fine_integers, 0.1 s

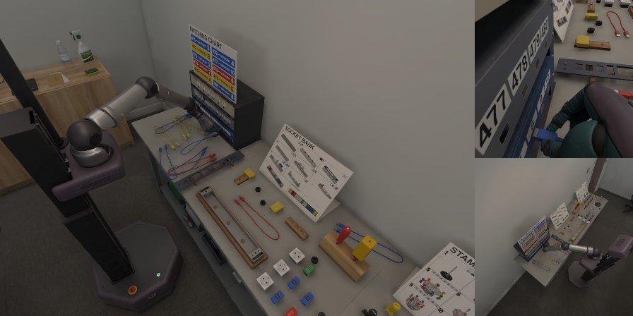R 726 174 854, 58 -2 -81, -7 -100 -2, 0, tips 15 36 124, 16 58 126, 6 45 63, -10 43 56, -22 42 51. Base. Camera 110 -923 1842, 41 58 -70, 83 -56 2
72630,17369,85438,-29872,1124,-9595,46,1509,3618,12418,1565,5844,12581,643,4484,6297,-1020,4325,5581,-2210,4212,5075,0,0,0

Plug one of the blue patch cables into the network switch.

73569,17658,85466,-29816,1081,-9645,0,2108,6771,10934,2272,2605,10960,635,4480,6364,-1031,4346,5552,-2174,4212,5074,0,3,1
